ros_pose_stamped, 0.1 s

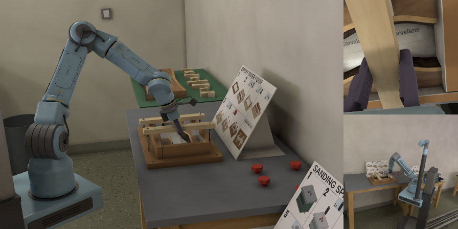R 545 -113 104, 30 -20 -93, -55 -83 0, 31. Base. Camera -559 -1313 693, 63 71 -31, 74 -67 -5
pose: {position: {x: 0.5453, y: -0.1125, z: 0.1039}, orientation: {x: 0.942, y: -0.283, z: 0.173, w: 0.054}}
gripper: {position: 0.0312}
base: {forward: 0.0000, left: 0.0000, turn_left: 0.000}

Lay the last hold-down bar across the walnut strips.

pose: {position: {x: 0.5453, y: -0.1125, z: 0.0989}, orientation: {x: 0.942, y: -0.283, z: 0.173, w: 0.054}}
gripper: {position: 0.0000}
base: {forward: 0.0001, left: 0.0002, turn_left: 0.000}
